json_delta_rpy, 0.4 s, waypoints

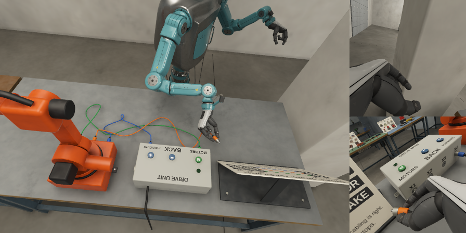R 518 -541 107, 82 -16 -54, -37 -88 -29, 4, tips 15 33 124, 16 58 126, 7 45 63. L 553 275 207, 45 -68 -58, -83 -56 0, 17, tips 15 -25 125, 16 -69 126, 6 -44 74. Base. Camera 567 -1039 886, -28 51 -81, 83 56 6

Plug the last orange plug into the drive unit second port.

{"right": {"position": {"x": -97.8, "y": -40.4, "z": -17.4}, "rotation": {"roll": 8.1, "pitch": -2.1, "yaw": -24.7}, "grip": 0.01, "thumb": {"thumb_x": 3.9, "thumb_y": 26.9, "thumb_z": -11.1}, "index": {"index_x": 5.6, "index_y": -26.8, "index_z": -12.9}, "middle": {"middle_x": -0.1, "middle_y": -0.3, "middle_z": 0.6}}, "left": {"position": {"x": 0.2, "y": 0.0, "z": -0.2}, "thumb": {"thumb_x": 0.1, "thumb_y": -0.1, "thumb_z": 0.0}, "index": {"index_x": -0.1, "index_y": 0.3, "index_z": 0.0}, "middle": {"middle_x": -0.1, "middle_y": -0.1, "middle_z": 0.2}}}
